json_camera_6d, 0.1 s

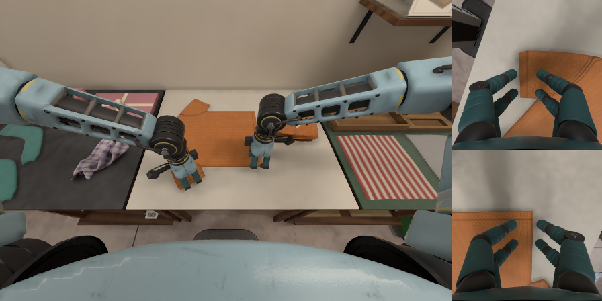R 109 31 541, 0 54 84, 0 84 -54, 30, tips 19 -23 131, 19 23 131, -19 23 131, -19 -23 131. L -125 89 512, 0 54 84, -53 -71 46, 29, tips 19 23 131, 19 -23 131, -19 -23 131, -19 23 131. Base. Head 0 57. Camera 513, 0 -54 -84
{"right": {"position": [0.109, 0.031, 0.541], "rotation": [1.000, 0.001, -0.001, -0.001, 0.842, -0.539], "gripper": 0.030, "thumb": [0.019, -0.023, 0.131], "index": [0.019, 0.023, 0.131], "middle": [-0.019, 0.023, 0.131], "ring": [-0.019, -0.023, 0.131]}, "left": {"position": [-0.125, 0.089, 0.512], "rotation": [-0.846, 0.446, -0.292, -0.533, -0.711, 0.460], "gripper": 0.029, "thumb": [0.019, 0.023, 0.131], "index": [0.019, -0.023, 0.131], "middle": [-0.019, -0.023, 0.131], "ring": [-0.019, 0.023, 0.131]}, "base": [0.000, 0.000, 0.000], "head": [0.001, 0.999]}

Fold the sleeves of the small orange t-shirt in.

{"right": {"position": [0.110, 0.033, 0.543], "rotation": [1.000, 0.001, -0.001, -0.001, 0.842, -0.539], "gripper": 0.030, "thumb": [0.019, -0.023, 0.131], "index": [0.019, 0.023, 0.131], "middle": [-0.019, 0.023, 0.131], "ring": [-0.019, -0.023, 0.131]}, "left": {"position": [-0.125, 0.090, 0.514], "rotation": [-0.846, 0.446, -0.292, -0.533, -0.710, 0.460], "gripper": 0.030, "thumb": [0.019, 0.023, 0.131], "index": [0.019, -0.023, 0.131], "middle": [-0.019, -0.023, 0.131], "ring": [-0.019, 0.023, 0.131]}, "base": [0.000, 0.000, 0.000], "head": [0.000, 0.998]}
